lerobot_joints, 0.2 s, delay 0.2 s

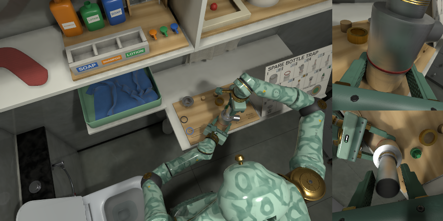R joints 95 49 -71 111 -138 132 123, 470 -229 996, 1 -1 -100, 94 -34 1, 44. L joints 53 2 -85 88 -10 -36 -106, 468 -226 845, 55 -80 -24, -82 -57 0, 61. Torso joints 267. Base. Camera 163 199 1898, 41 -14 -90, -35 -94 -1
{"right_j1.pos": 94.7, "right_j2.pos": 49.1, "right_j3.pos": -71.4, "right_j4.pos": 111.5, "right_j5.pos": -137.5, "right_j6.pos": 132.2, "right_j7.pos": 122.9, "right_grip.pos": 40, "left_j1.pos": 52.9, "left_j2.pos": 2.2, "left_j3.pos": -84.7, "left_j4.pos": 87.7, "left_j5.pos": -10.2, "left_j6.pos": -35.6, "left_j7.pos": -106.2, "left_grip.pos": 55, "t1.pos": 266.8, "forward.pos": 0.0, "left.pos": 0.0, "turn_left.pos": 0.0}

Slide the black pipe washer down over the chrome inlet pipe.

{"right_j1.pos": 101.0, "right_j2.pos": 47.6, "right_j3.pos": -72.0, "right_j4.pos": 109.0, "right_j5.pos": -135.9, "right_j6.pos": 136.8, "right_j7.pos": 120.3, "right_grip.pos": 40, "left_j1.pos": 52.9, "left_j2.pos": 2.2, "left_j3.pos": -84.7, "left_j4.pos": 87.7, "left_j5.pos": -10.5, "left_j6.pos": -35.5, "left_j7.pos": -106.2, "left_grip.pos": 47, "t1.pos": 266.9, "forward.pos": 0.0, "left.pos": 0.2, "turn_left.pos": 0.0}
